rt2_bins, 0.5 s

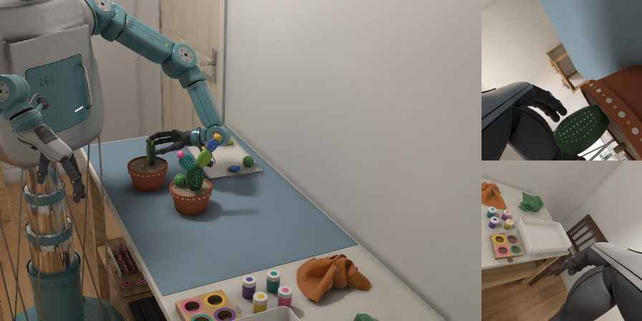R 464 -326 360, 0 0 -100, 100 0 0, 96, tips 15 -12 123, 21 106 124, 4 106 125. L 187 312 135, -56 -81 -20, 82 -57 1, 64, tips 16 -7 124, 24 -87 126, 7 -87 125. Base. Camera 1351 -1068 976, -46 77 -44, 85 53 3

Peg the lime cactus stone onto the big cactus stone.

0 128 128 128 128 128 128 0 128 128 128 128 128 128 128 128 128 130 171 136 164 100 125 97 128 127 128 128 129 128 128 130 128 128 128 128
